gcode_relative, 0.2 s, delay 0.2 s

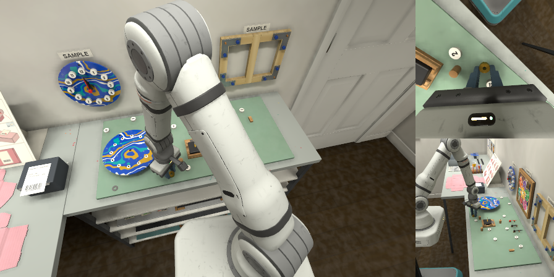R 384 244 25, 1 0 -100, -78 62 -1, 24. Base. Head -7 53. Camera -3 141 748, 59 -7 -80, -12 -99 0

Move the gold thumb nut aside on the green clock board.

G91 G1 X0.0 Y0.0 Z0.0 A0.0 B0.0 C0.0 S38.6
